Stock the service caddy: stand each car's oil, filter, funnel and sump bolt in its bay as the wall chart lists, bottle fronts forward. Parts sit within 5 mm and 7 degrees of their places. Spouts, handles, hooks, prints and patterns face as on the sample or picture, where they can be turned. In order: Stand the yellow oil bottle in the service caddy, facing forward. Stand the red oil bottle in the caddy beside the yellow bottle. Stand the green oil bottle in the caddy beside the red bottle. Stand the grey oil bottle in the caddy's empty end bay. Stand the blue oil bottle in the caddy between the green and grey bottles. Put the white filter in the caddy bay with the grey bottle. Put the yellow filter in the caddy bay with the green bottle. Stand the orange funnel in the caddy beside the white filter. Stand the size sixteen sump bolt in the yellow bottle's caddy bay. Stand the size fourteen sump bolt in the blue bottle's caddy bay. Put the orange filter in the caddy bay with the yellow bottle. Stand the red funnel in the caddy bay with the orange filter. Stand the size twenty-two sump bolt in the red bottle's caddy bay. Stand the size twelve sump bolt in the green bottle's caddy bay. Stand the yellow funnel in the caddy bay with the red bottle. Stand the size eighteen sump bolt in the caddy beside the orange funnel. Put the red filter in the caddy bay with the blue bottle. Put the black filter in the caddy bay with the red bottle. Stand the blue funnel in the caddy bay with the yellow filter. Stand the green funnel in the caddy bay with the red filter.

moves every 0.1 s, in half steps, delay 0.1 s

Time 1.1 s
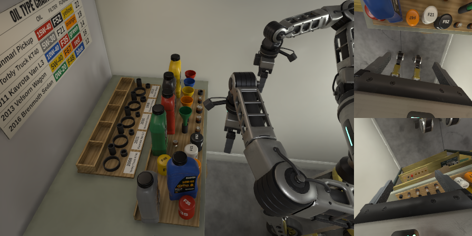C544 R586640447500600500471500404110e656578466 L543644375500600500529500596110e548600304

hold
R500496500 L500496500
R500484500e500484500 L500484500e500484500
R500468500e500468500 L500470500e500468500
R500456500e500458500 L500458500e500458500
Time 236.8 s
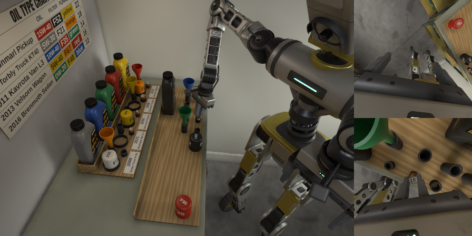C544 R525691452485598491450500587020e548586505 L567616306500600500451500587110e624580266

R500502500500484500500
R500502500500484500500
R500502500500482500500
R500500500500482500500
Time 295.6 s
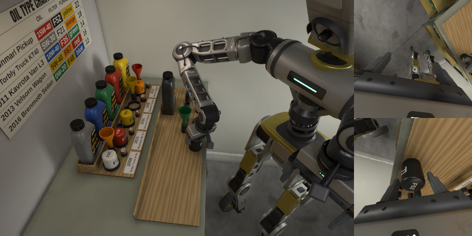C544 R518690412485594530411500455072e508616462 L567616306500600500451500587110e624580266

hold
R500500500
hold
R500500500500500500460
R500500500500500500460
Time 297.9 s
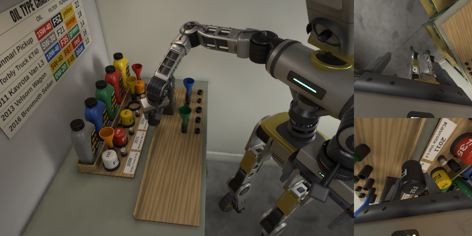C544 R469676444486594531409500459056e517601483 L567616306500600500451500587110e624580266

R445504592
R445508592502502501500
R443510590502502501500
R440514585500502500500
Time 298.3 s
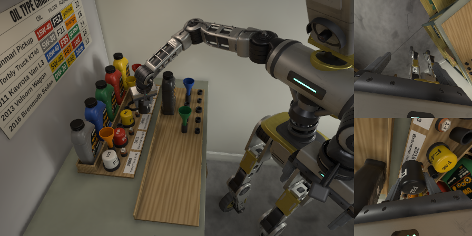C544 R457678464486594531408500460056e520601486 L567616306500600500451500587110e624580266

R443516575e485504481
R455512554
R468506532501502502500
R486504513
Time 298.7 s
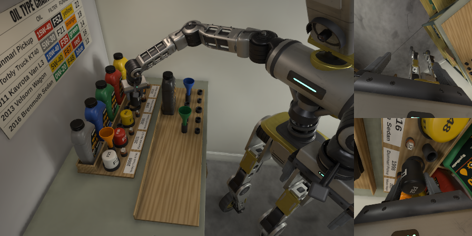C544 R446681479487594530408500461056e517602483 L567616306500600500451500587110e624580266

hold
R501498498
hold
R500500500
R498506499
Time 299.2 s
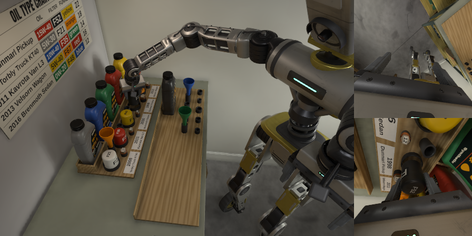C544 R444682480487594531408499462056e516603481 L567616306500600500451500587110e624580266

R496514499500498500500
R498524499
R500530500
R501526498
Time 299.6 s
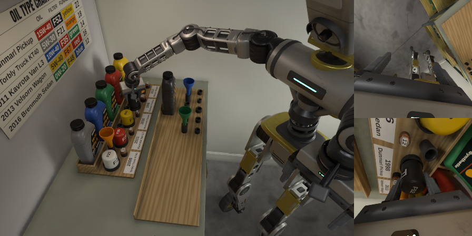C544 R444687480486594531408500461056e515605480 L567616306500600500451500587110e624580266

R501516498
R500506500
hold
hold
R500500500500500500517
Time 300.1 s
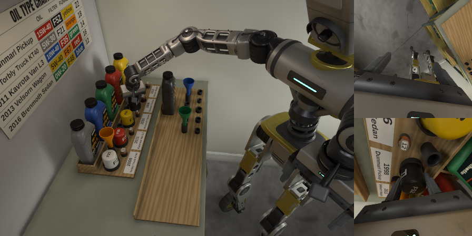C544 R444690480486594531408500461056e515607478 L567616306500600500451500587110e624580266

hold
hold
hold
R500496500
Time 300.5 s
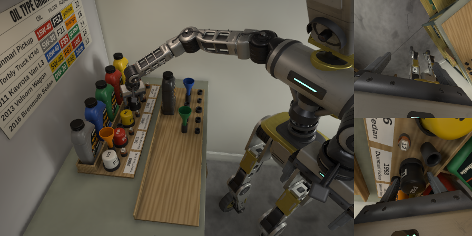C544 R444690480486594531408499461073e514607478 L567616306500600500451500587110e624580266

R500486500
R500472500
R500456500
R506444502498500499500
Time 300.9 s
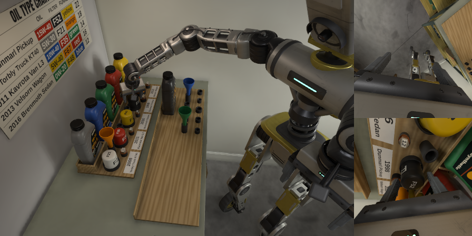C544 R444684480486594531408499461073e516604480 L567616306500600500451500587110e624580266

R512440503496502499500
R530444511490506499500
R557452520482508497500
R576460534478510496500
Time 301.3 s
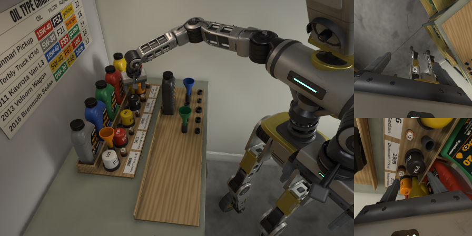C544 R451672483488596524407497464073e524598490 L567616306500600500451500587110e624580266

R585466543474512497500
R590474549472514496500
R593480552473514494500
R595482548473514494500e594482543
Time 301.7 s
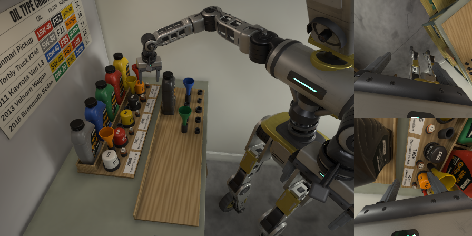C544 R471665493492600505404494475073e543592504 L567616306500600500451500587110e624580266

R598484543473514492500e592490535
R601486531473512492500
R604488513473512492500
R604488492474512490500
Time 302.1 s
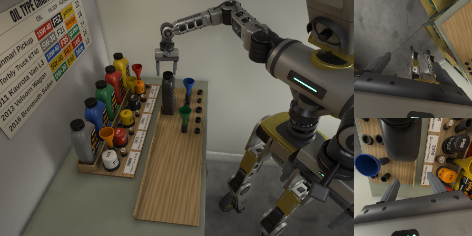C544 R490662500496599488401494484073e560590509 L567616306500600500451500587110e624580266

R602488471474512490500
R589490457476512491500e575502501
R570492453480510490500
R543496465487506494500
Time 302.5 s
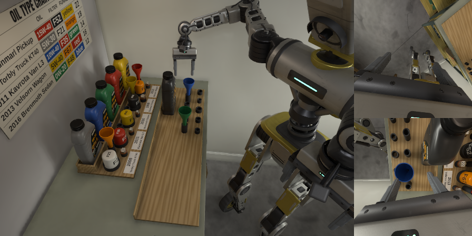C544 R511660493500595470400498494073e579589511 L567616306500600500451500587110e624580266

R519500485495502496500
hold
R500500500
hold
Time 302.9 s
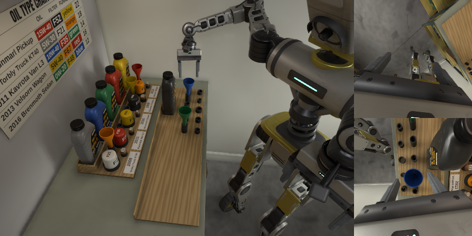C544 R515660490502594466400500496073e584589510 L567616306500600500451500587110e624580266

hold
R500506500
R502512501500502500500
R502522501
R502530499
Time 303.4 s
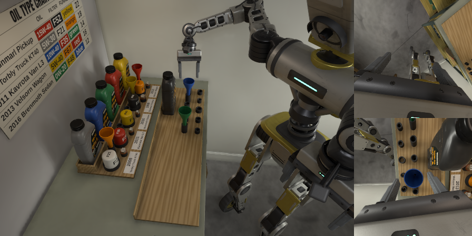C544 R515661489501594466400500496073e584589510 L567616306500600500451500587110e624580266

R501534498
R498530499
R500522500
R500512500
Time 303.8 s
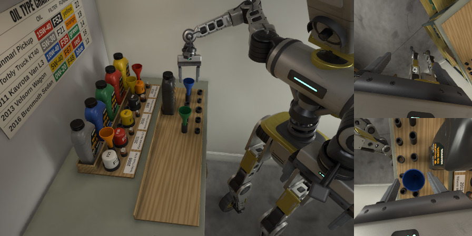C544 R515668489501594466400500497073e582590510 L567616306500600500451500587110e624580266

R500506500
hold
hold
hold
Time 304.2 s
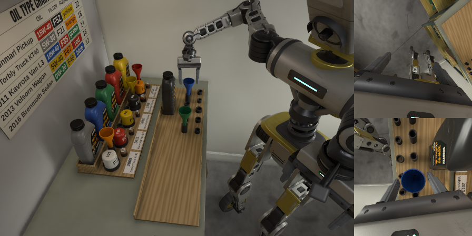C544 R516669489501594466400500497073e581590510 L567616306500600500451500587110e624580266

R500498500500500500480
hold
R500500500
hold
R500496500500500500497
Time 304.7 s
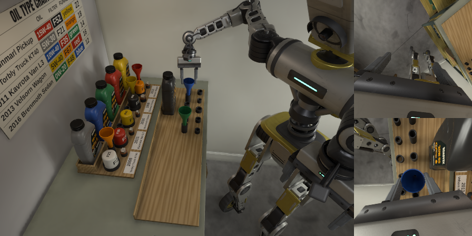C544 R516669489501594466400500497055e581590510 L567616306500600500451500587110e624580266

R500486500
R500472500500500500497e511502499
R500456500500500500497
R500444500500500500497
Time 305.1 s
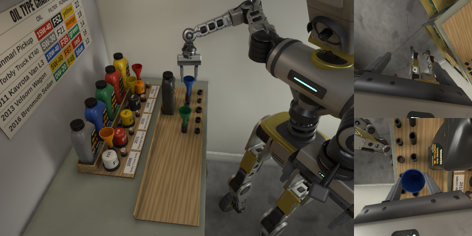C544 R515665489501594466400500497055e583590510 L567616306500600500451500587110e624580266

R500440500500500500497
R493442510500506500497
R478448525500516500497
R455458535500530500497
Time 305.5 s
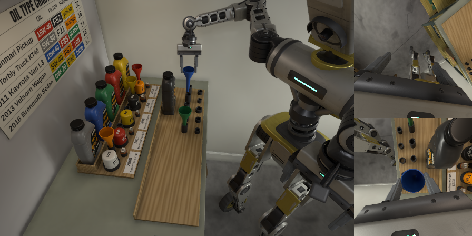C544 R514652491500594466400500500055e585587510 L567616306500600500451500587110e624580266

R427466535498542499497e457504504
R406474523498548499497e441506504
R396478499500550500497e431502501
R393482480502552501497e426500498
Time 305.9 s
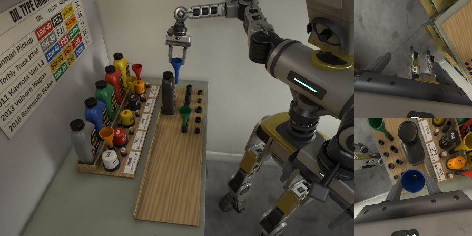C544 R494644496488594468407501537055e573587510 L567616306500600500451500587110e624580266

R393486465502554501497e427500494
R398490456500552500497e426504489
R400494449500552500497
R403496445502552501500
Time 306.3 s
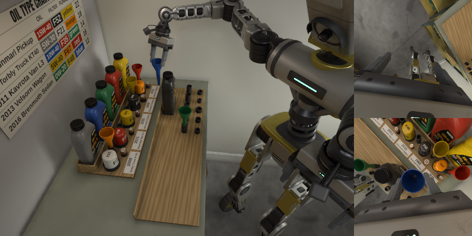C544 R471642487477594475429501570055e556588508 L567616306500600500451500587110e624580266

R406500442501552502497
R409506441499552502497
R411512439500552500497
R417524441500552500500
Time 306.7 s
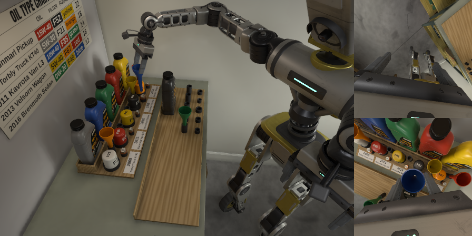C544 R453642476470594485457500590055e542591503 L567616306500600500451500587110e624580266

R426538446500550500497
R446542457500542500500
R466540474501532502500
R484528489501520502500
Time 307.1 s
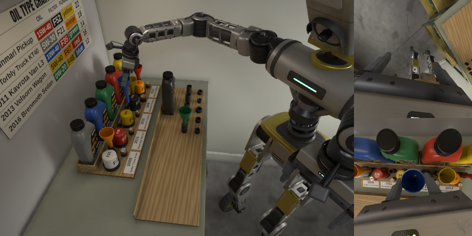C544 R439650465467594496490500600055e526597492 L567616306500600500451500587110e624580266

R495512496
hold
hold
R502508501
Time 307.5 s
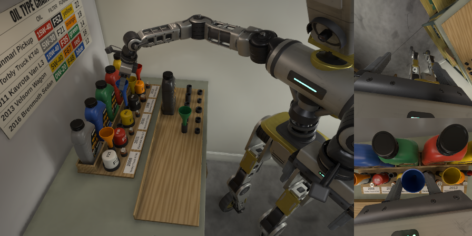C544 R437653464466594499496500600055e524599490 L567616306500600500451500587110e624580266

R502516501
R500528500
R500536500
R500538500
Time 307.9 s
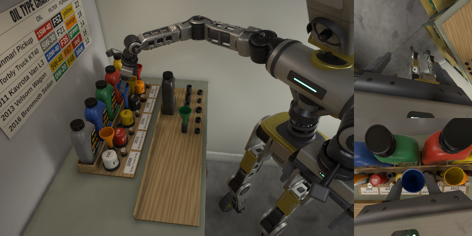C544 R438658464466594499496500600055e524600490 L567616306500600500451500587110e624580266

R502538501
R502536501
R500534500
R500526500
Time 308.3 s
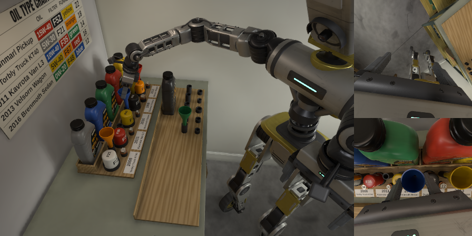C544 R438666464466594499496500600055e523601490 L567616306500600500451500587110e624580266

R500516500
R500506500
hold
hold
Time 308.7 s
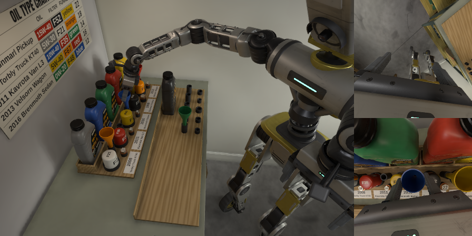C544 R438669464466594499496500600055e523602489 L567616306500600500451500587110e624580266

R500500500499500498517
hold
R501500498500500500500
hold
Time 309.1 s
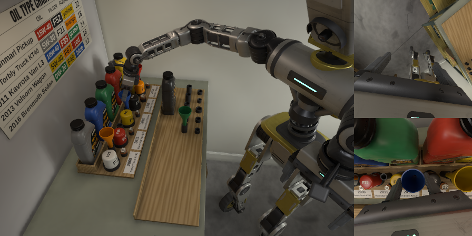C544 R438669464467594498496501600055e523603489 L567616306500600500451500587110e624580266

hold
hold
hold
hold
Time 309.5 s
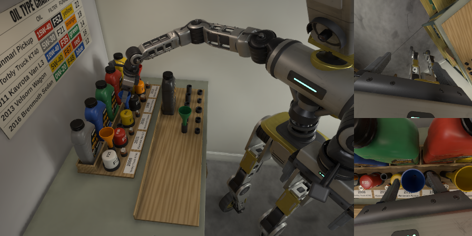C544 R438669464466594498496500600072e523603489 L567616306500600500451500587110e624580266

R499496502
R499486502
R500472500
R503456497500498500500
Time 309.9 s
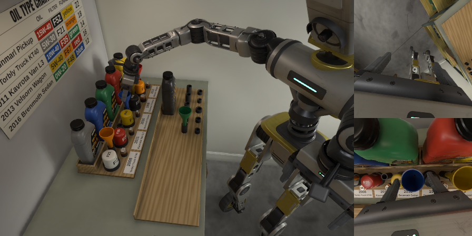C544 R438667464466594498496500600072e523602489 L567616306500600500451500587110e624580266

R517446492498488499500
R538448482497474497500
R564460473493460496500
R588474463490448497500
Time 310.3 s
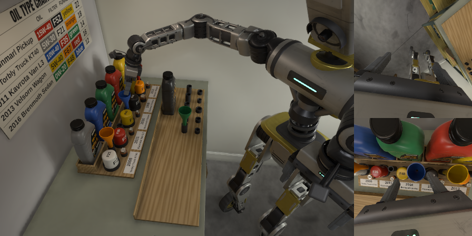C544 R444656461468594492482502598072e526599493 L567616306500600500451500587110e624580266

R602486456490442499500
R605492453487440501500
R607498454486440504500e563474535
R607500454485442508500
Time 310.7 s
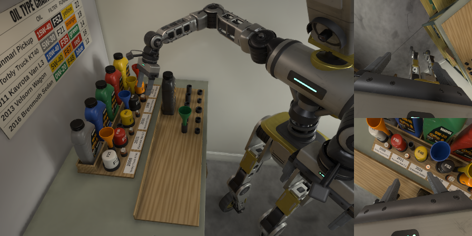C544 R466653452476593472442509581072e539591502 L567616306500600500451500587110e624580266

R607500452482442512500
R607504454482444513500
R604508455481446515500
R602516456480446519500e556496514
